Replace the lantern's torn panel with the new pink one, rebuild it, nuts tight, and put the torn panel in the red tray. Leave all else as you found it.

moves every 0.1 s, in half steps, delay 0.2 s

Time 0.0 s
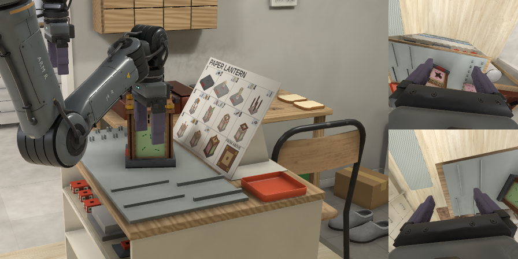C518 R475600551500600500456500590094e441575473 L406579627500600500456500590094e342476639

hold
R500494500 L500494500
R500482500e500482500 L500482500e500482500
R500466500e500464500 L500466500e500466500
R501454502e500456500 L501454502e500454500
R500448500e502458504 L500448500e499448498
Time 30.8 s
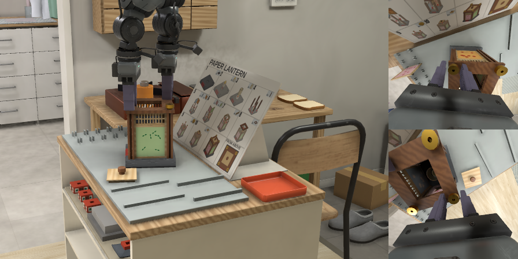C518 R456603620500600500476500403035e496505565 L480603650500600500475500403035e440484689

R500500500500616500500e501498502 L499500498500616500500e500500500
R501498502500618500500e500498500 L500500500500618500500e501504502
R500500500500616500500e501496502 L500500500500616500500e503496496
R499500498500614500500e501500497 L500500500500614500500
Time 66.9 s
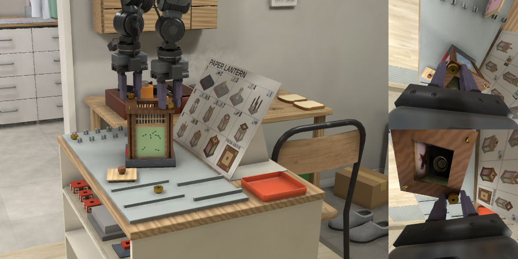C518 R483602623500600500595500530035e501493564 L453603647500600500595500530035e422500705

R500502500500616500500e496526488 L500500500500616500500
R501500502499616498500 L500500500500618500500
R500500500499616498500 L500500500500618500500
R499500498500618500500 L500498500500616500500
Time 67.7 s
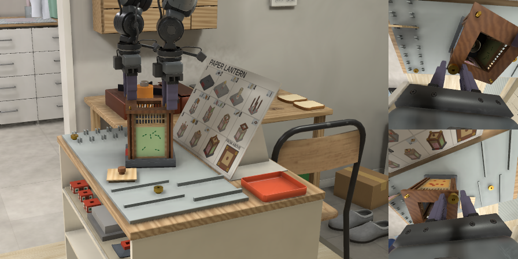C518 R483602623500600500510500401035e499506557 L453603647500600500510500401035e431487701

R500500500500616500500e501498502 L500500500500616500500e498502501
R500500500500616500500e500500500 L500500500500618500500e498502501
R500500500500616500500e501498502 L499500498500616500500e500498500
R497502499500618500500e499500503 L500500500500616500500e498502501
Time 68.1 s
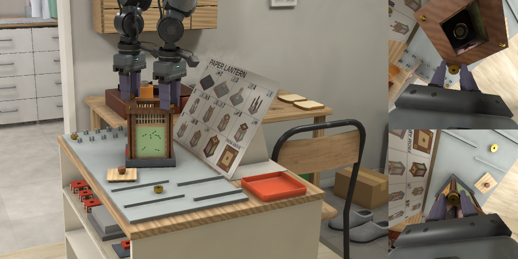C518 R483602623500600500438500422035e499506557 L453603647500600500438500422035e431487701

R500500500500616500500e498502501 L500498500500616500500e500498500
R500500500500616500500e500498500 L500500500500616500500e498500501
R500500500500614500500e500502500 L500500500500614500500
R500498500500598500500e500500500 L500500500500598500500
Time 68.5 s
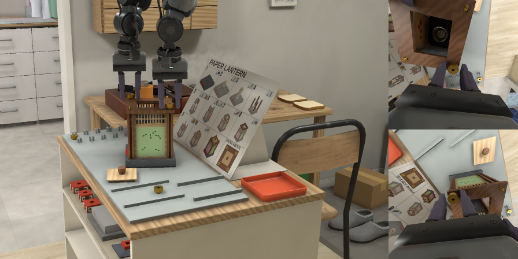C518 R483603623500600500400500499035e499506557 L453602647500600500400500499035e431486701

R500500500500576500465e501496502 L500498500500578500465
R500500500500544500500 L500500500500544500500e504494496
hold
R500500500
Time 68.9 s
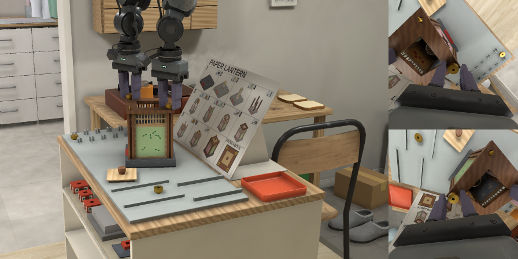C518 R483602623500600500421500561035e499506557 L453602647500600500421500562035e433483699

hold
hold
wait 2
R500500500500470500500 L500500500500470500500
R500500500500436500500 L500500500500436500500
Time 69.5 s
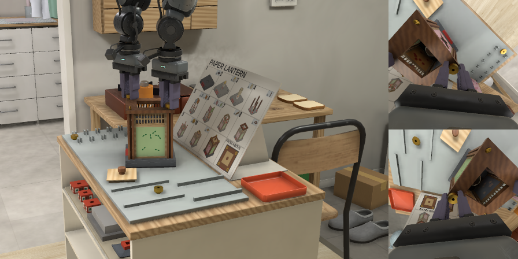C518 R483602623500600500422500563024e499506557 L452602647500600500422500563024e433483699

R500500500500410500500e506472513 L500500500500410500500
R500500500500392500500 L500500500500392500500
R500500500500384500500 L500500500500384500500
R500500500500384500500e505466520 L501500502500384500500
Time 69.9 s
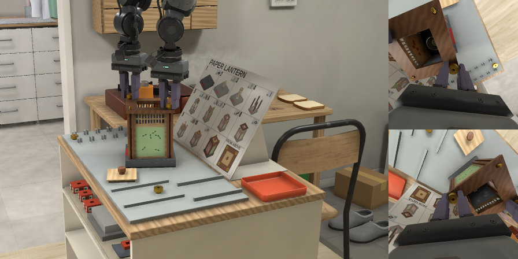C518 R483602623500600500403500526024e500503559 L453602647500600500403500526024e431487701

R500500500500384500500 L501500502500384500500
R500500500500384500500 L500500500500384500500
R500500500500382500500e500462522 L500500500502382499500e483524506
R500500500502382499500 L500500500502382499500
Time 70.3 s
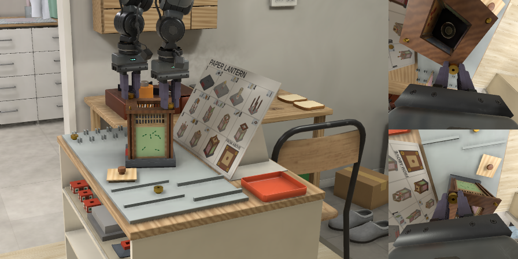C518 R483602623500600500426500433024e501494563 L453602647500600500426500433024e425496704

R500500500502384499500 L500500500500384500500
R500500500500384500500e495460530 L500500500500384500500
R501500502500384500500e495472521 L500500500502384499500e486524503
R500500500502384499500e497488508 L500500500502384499500
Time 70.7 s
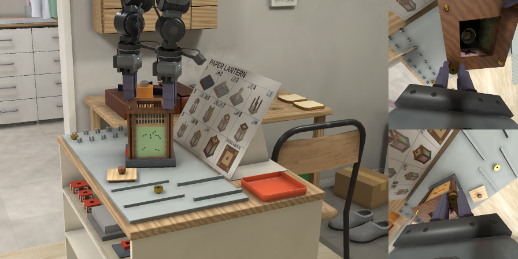C518 R483602623500600500505500400024e500485569 L453602647500600500506500400024e421502705

R500500500502384499500e499498503 L500500500502384499500
R501500502500382500500e500502500 L501500502500384500500
R500500500500382500500e501504497 L501500502500384500500e498504501
R500500500500384500500e500498500 L500500500500382500500
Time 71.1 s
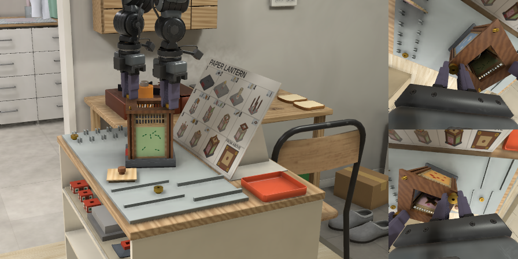C518 R483602623500600500581500441024e500484570 L453602647500600500581500441024e417507705

R500500500500384500500e499498503 L500500500500382500500e504498498
R500500500500384500500e500500500 L500500500500384500500e504498498
R500500500500384500500e501502497 L500500500500384500500e502500499
R500500500500384500500e500498500 L500500500500382500500e502498499
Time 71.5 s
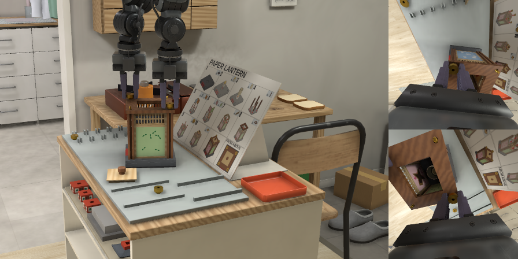C518 R483602623500600500599500515024e500483570 L453602647500600500599500515024e417506706

R500500500500382500500e499496503 L500500500500382500500
R500500500500386500500 L500500500500386500500e502498499
R500500500500402500500 L500500500500402500500
R501500502500422500511 L500500500500424500511
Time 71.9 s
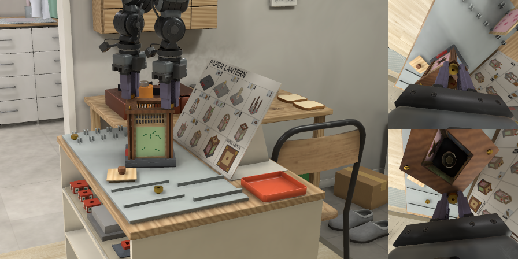C518 R483602623500600500551500586024e500483570 L453602647500600500551500586024e417507705

R500500500500456500500 L500502500500456500500
hold
hold
R500500500500500500500
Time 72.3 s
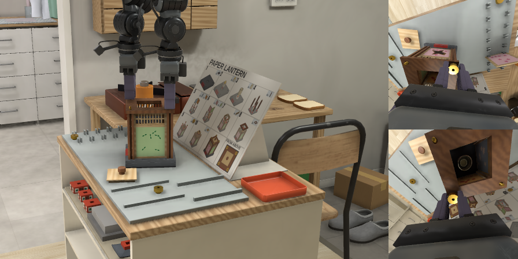C518 R483602623500600500496500600024e499478574 L453602647500600500496500600024e417508705

hold
R500500500500506500500 L500498500500506500500
R500500500500532500500 L500498500500530500500e509486500
R501502502500562500500 L500500500500560500500
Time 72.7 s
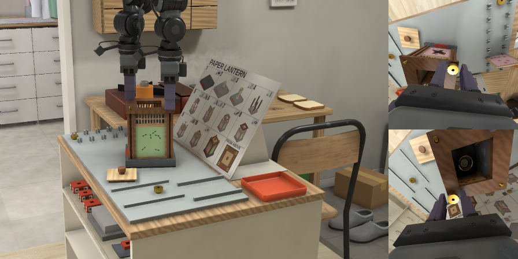C518 R483602623500600500495500600035e499478574 L453603647500600500495500600035e416508705

R501502502500588500500e512550462 L502500499500590500500
R500500500500606500500 L500500500500608500500
R501500497500616500500 L500500500500614500500
R500500500500616500500 L500500500500616500500e519472497
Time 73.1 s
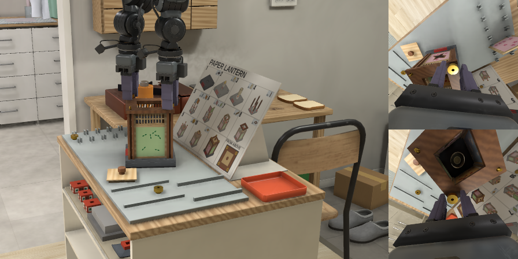C518 R483602623500600500537500593035e500484570 L453602647500600500537500593035e419505705

R500500500500616500500 L500498500500618500500
R500500500499616498500 L500498500500618500500
R500500500500616500500 L500500500500616500500e518472495
R498500501500616500500e496526488 L500500500500616500500
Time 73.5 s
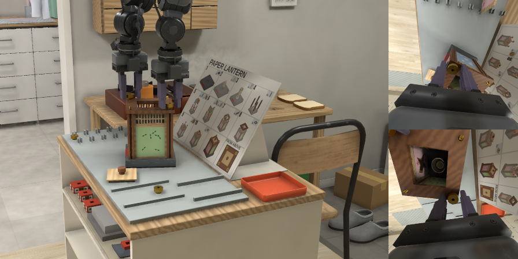C518 R483602623500600500598500519035e501495562 L453602647500600500598500519035e423498705

R500500500500618500500 L500500500500616500500
R500500500500616500500 L499500503500616500500
R499502498500616500500 L500500500500616500500e521466489
R500500500500616500500 L502498499500616500500
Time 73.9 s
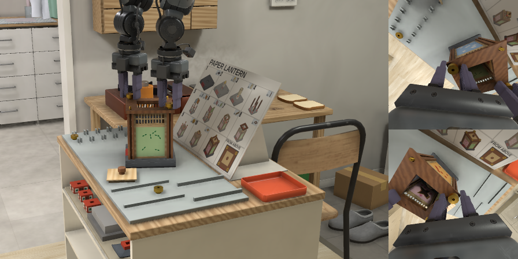C518 R483602623500600500584500445035e500500560 L453602647500600500584500445035e426493703

R500500500500616500500e495518494 L500498500500616500500e513478491
R500500500500618500500e499500503 L499500498498618501500e505490497
R499500503500616500500e499500503 L498500501500618500500e504494498
R500500500500616500500e500498504 L501500502500616500500e502496499
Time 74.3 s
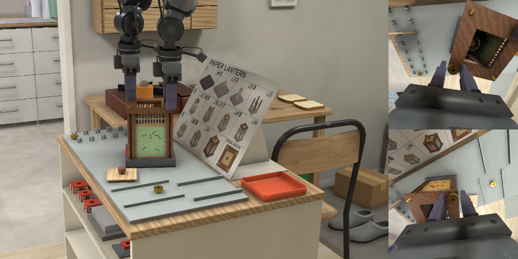C518 R483602623500600500510500401035e499506556 L453602647500600500511500401035e430487701

R499500498498616501500e499500503 L500500500500616500500e498502501
R500500500500616500500e499498503 L502500499500616500500e502498499
R500500500500616500500e500500500 L500500500500616500500e498502501
R500500500500618500500e500502500 L500500500500618500500e498500501
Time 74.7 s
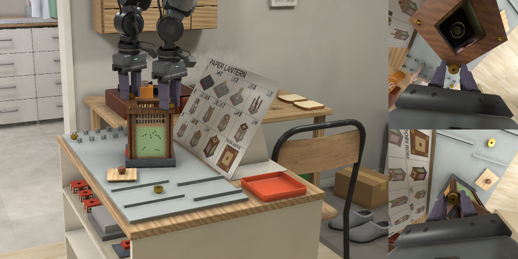C518 R483602623500600500429500429035e499506557 L453602647500600500429500429035e431486701

R500500500500618500500e501498502 L498500501500618500500e500502500
R500500500500614500500e499502498 L502498499500614500500
R500500500500598500500e500500500 L502500499500598500500
R500500500500576500465e501496502 L500500500500576500465
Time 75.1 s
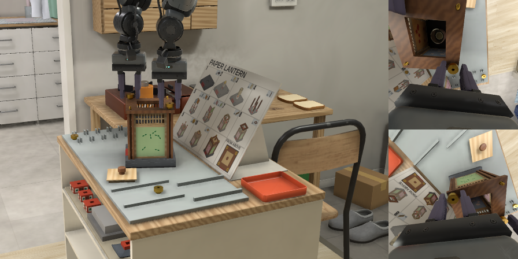C518 R483602623500600500402500521035e499506557 L452602647500600500402500521035e431485700

R500498500500544500500 L498500501500542500500
R500500500 L500500500500514500500
hold
hold
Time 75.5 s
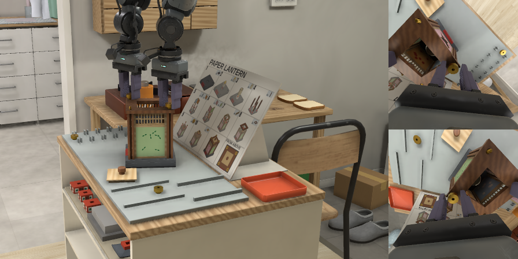C518 R483602623500600500422500563035e499506557 L453602647500600500422500562035e433482699

hold
hold
hold
R500500500500470500500 L500500500500468500500
R500500500500436500500 L500500500500434500500
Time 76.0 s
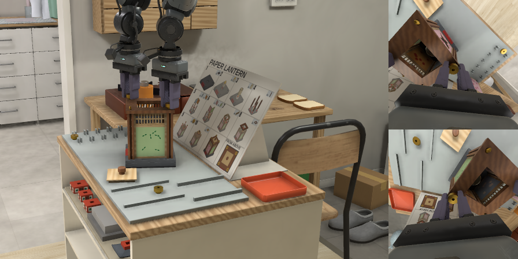C518 R483602623500600500422500563023e499506557 L453602647500600500423500563024e433482699

R500500500500410500500e506474513 L500500500500410500500
R500500500500392500500 L500500500500394500500
R500500500500384500500e506464517 L500500500500386500500
R500500500500384500500 L500500500500384500500
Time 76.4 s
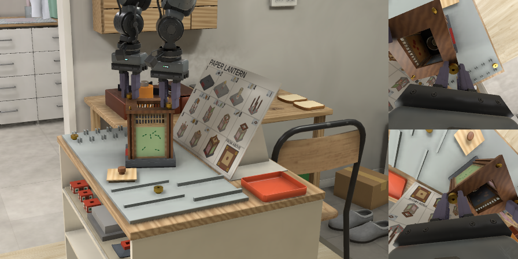C518 R483602623500600500401500515023e500501559 L453602647500600500401500515024e430488701

R500500500500384500500 L500500500500382500500
R500500500500382500500e503460523 L500500500500382500500
R500500500500382500500 L500500500500384500500
R500500500500384500500 L500500500500384500500
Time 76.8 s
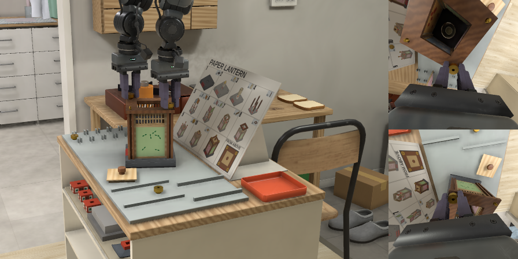C518 R483602623500600500426500433023e501493564 L453602647500600500426500433024e425495704

R500500500500384500500 L500500500500382500500
R500500500500384500500e494462528 L500500500500384500500e486522503
R500500500500382500500e496472518 L500500500500384500500
R500500500500382500500e497488508 L500500500500382500500
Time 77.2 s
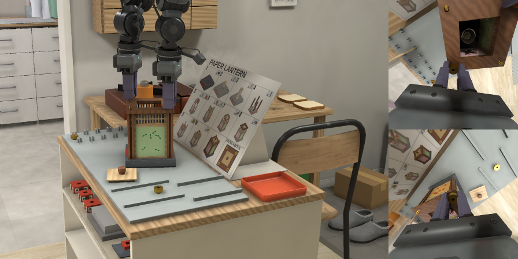C518 R483602623500600500494500400023e501487567 L453602647500600500494500400024e422500705

R500500500500384500500e498496505 L500500500500382500500
R500500500500384500500e499500503 L500500500502384499500
R500500500500382500500e501504497 L500500500502384499500e496510500
R500500500500382500500e500500500 L500500500500384500500e500502500
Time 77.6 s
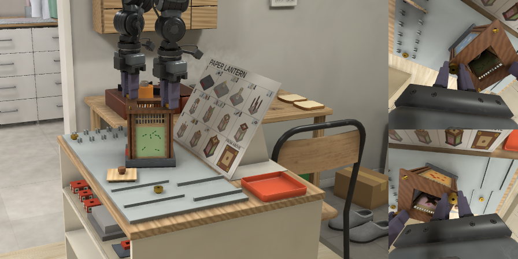C518 R483602623500600500574500433023e500483570 L453602647500600500574500433024e418505705

R500500500500384500500e499496503 L500500500500382500500e500500500
R500500500500384500500e499498503 L500500500500382500500e502498499
R501500502500384500500e501504497 L502500499500384500500e498502501
R500500500500384500500e500500500 L500500500500384500500e501498502
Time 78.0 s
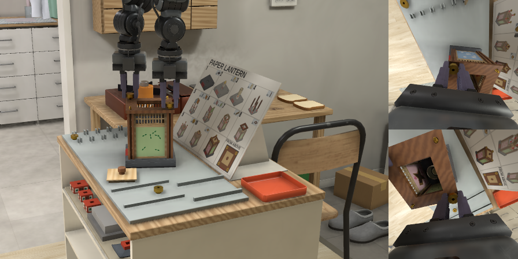C518 R483602623500600500599500515023e500483570 L452602647500600500599500515024e418506705

R500500500500382500500e499494503 L500502500500382500500
R500500500500386500500 L500502500500386500500e500500500
R500500500500402500500 L500502500502402499500e503496501
R501502502500422500511 L500502500502424499511
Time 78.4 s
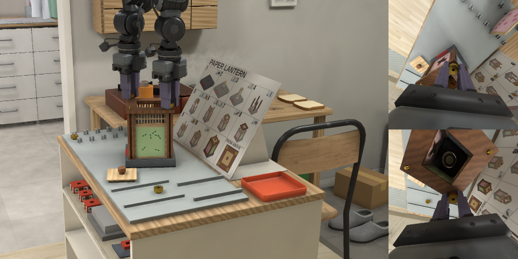C518 R483602623500600500551500586023e500483570 L453602647499600500551500586024e417507705

R500502500500456500500 L500502500500456500500
hold
hold
hold
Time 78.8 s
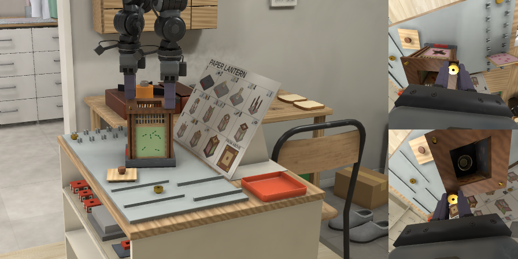C518 R483602623500600500495500600023e498478574 L453602647500600500495500600024e417507705

R500500500
R501498502500506500500 L501498502500504500500
R500498500500530500500 L500498500500530500500
R500500500500562500500e511528477 L500500500500562500500e510484502
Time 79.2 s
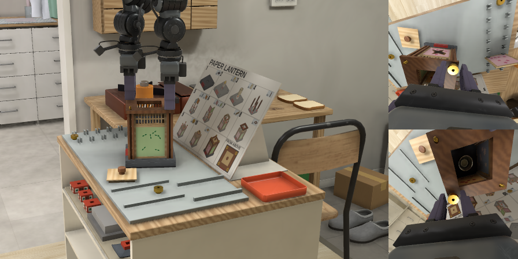C518 R483602623500600500496500600034e498478574 L453602647500600500496500600035e417507705

R500502500500590500500e513552460 L500500500500590500500
R500500500500608500500 L500500500500608500500
R500500500500614500500 L500500500500614500500
R500500500500616500500 L500500500500616500500e517474498
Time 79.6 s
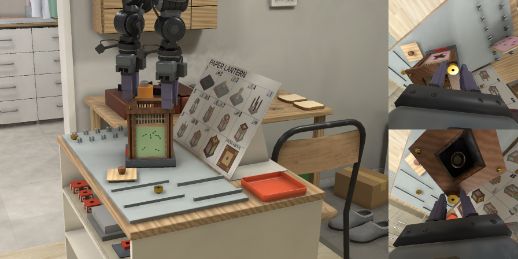C518 R483602623500600500538500593034e500485569 L453602647500600500537500593035e419504705

R500500500500616500500 L500498500500616500500
R500500500499616498500 L500498500500618500500
R500502500499616498500 L498500501500618500500e518470495
R500502500502616499500e498522487 L500500500500616500500
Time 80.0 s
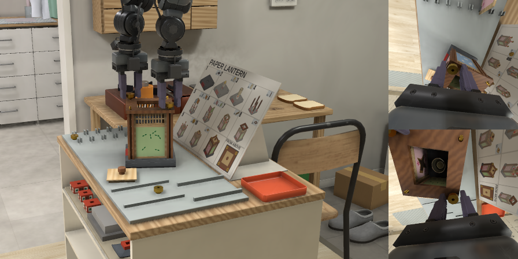C518 R483602623500600500595501530034e501493563 L453602647500600500595500531035e423499705

R500500500502616499500 L502500499500616500500
R500498500500618500500 L500500500500616500500
R500500500500618500500 L498500501500616500500e520468490
R500500500500616500500 L500500500500616500500
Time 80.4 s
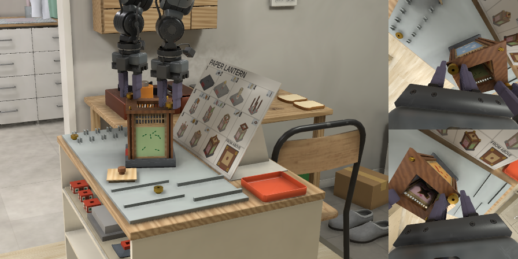C518 R483602623500600500577500436034e500501559 L453602647500600500577500436035e428491703

R500500500500616500500e495520494 L500500500500616500500e512482492
R500502500500616500500e499500503 L499500498500618500500e506490495
R500500500500616500500e499498503 L500500500500616500500e502498499
R500500500500616500500e501498502 L502498499500616500500e502496499
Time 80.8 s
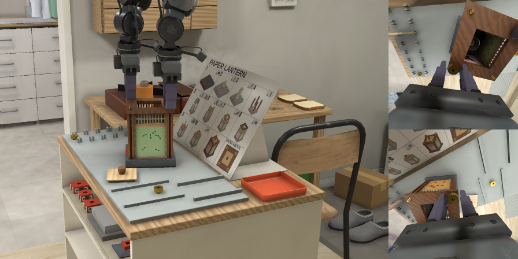C518 R483602623500600500510500400034e499506557 L453602647500600500510500401035e430487701

R500500500500616500500e501500502 L500500500501616502500e498502501
R500500500500616500500e500502500 L500500500500618500500e500500500
R500500500500618500500e501498502 L500500500500618500500e498500501
R498500501500618500500e498502501 L500498500500616500500e498502501
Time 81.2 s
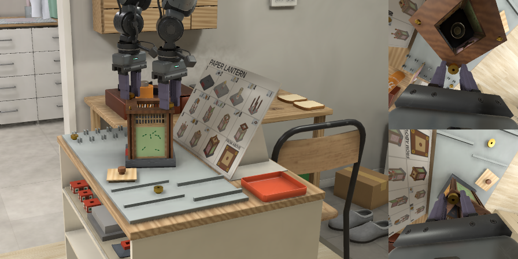C518 R483602623500600500422500437034e499505557 L453602647500600500422500437035e431486701

R501498502500616500500e500498500 L500500500500616500500e500498500
R500500500500614500500e499502498 L500500500500614500500
R500500500500598500500e501496502 L502500499500598500500
R500500500500576500466 L500500500501576502466
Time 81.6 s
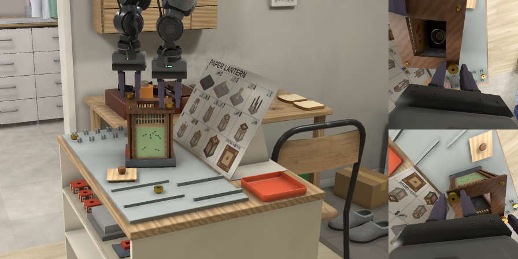C518 R483602623500600500401500510034e499505557 L452602647500600500401500510035e431486701

R500500500500544500500 L499500503501544502500
hold
hold
hold
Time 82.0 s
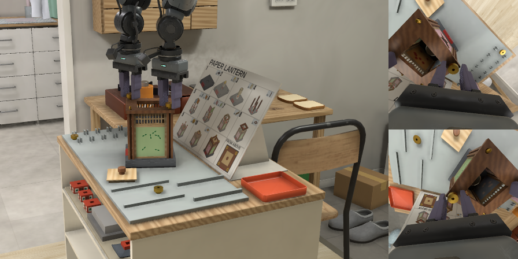C518 R483602623500600500423500563034e499506557 L453602647500600500423500563035e434482698

hold
hold
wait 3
R500500500500470500500e504486504 L500500500500470500500
R500500500500436500500 L500500500500436500500
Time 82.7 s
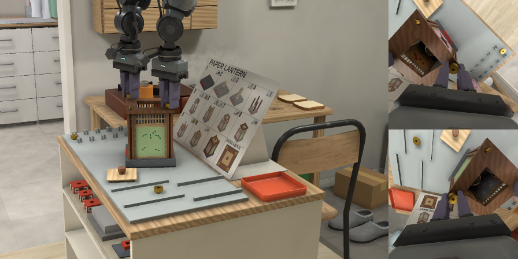C518 R483602623500600500422500563023e499506557 L453602647500600500422500563023e434482698

R500500500500410500500 L500500500499410498500
R500500500500392500500 L500500500499392498500
R500500500500384500500e507462519 L500500500500384500500
R500500500500384500500 L502500499500384500500
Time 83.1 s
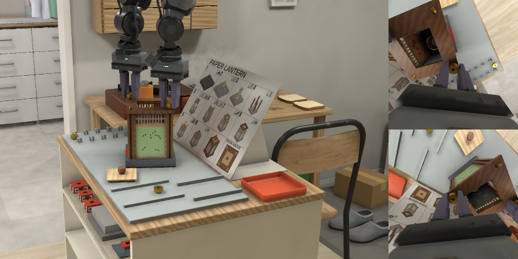C518 R483602623500600500403500526022e500503558 L453602647500600500403500525023e431485700

R500500500500384500500 L500500500500384500500
R500500500500382500500 L500500500500382500500
R500500500500382500500e500464522 L500500500500384500500
R500500500500384500500 L500500500502384499500
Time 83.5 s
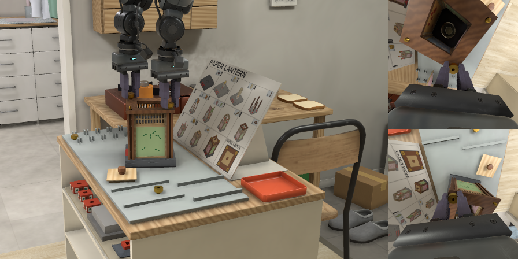C518 R483602623500600500419500442022e501495562 L453602647500600500419500441022e426493704

R500500500500384500500e497460526 L502500499502382499500e486524503
R500500500500384500500 L502500499500384500500
R500500500500384500500e496476518 L501500502500384500500
R500500500500384500500e497488508 L500500500502384499500
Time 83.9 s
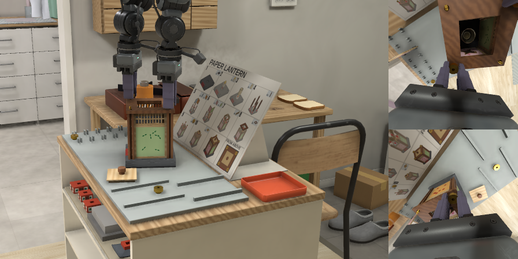C518 R483602623500600500506500400022e500485569 L453602647499600500506500400022e422500705

R500500500500384500500e499494503 L500502500502384499500
R500500500500384500500e500498500 L500502500502384499500
R500500500500382500500e500498500 L500500500502382499500e494512501
R501500502500382500500e500500500 L501502502502382499500e501500502
